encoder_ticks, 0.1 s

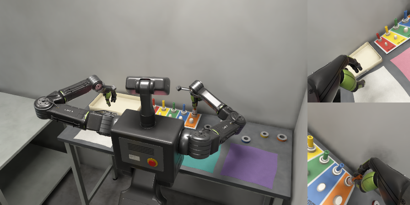R joints 74 24 -67 89 -135 82 -130, 588 -61 94, 0 0 -100, 99 14 0, 5, tips 15 34 124, 24 52 126, 6 57 125, -10 43 56, -22 41 51. L joints 47 104 -40 127 84 -58 33, 378 396 161, 0 0 -100, -100 1 0, 29, tips 15 -25 125, 24 -68 125, 6 -69 126, -10 -40 66, -21 -39 60. Torso joints 386. Base. Camera -885 -416 1172, 76 32 -57, 36 -93 -5
2885,2317,1286,3062,517,2977,574,5,15,34,124,24,52,126,6,57,125,-10,43,56,-22,41,51,2582,3231,1597,3497,2998,1386,2421,29,15,-25,125,24,-68,125,6,-69,126,-10,-40,66,-21,-39,60,386,0,0,2048

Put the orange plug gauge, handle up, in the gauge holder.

2882,2320,1281,3074,502,2973,583,0,16,49,119,22,45,123,6,47,121,-10,43,56,-21,41,52,2582,3231,1597,3497,2998,1387,2421,29,15,-25,125,24,-68,125,6,-69,126,-10,-40,66,-21,-39,60,386,0,0,2048
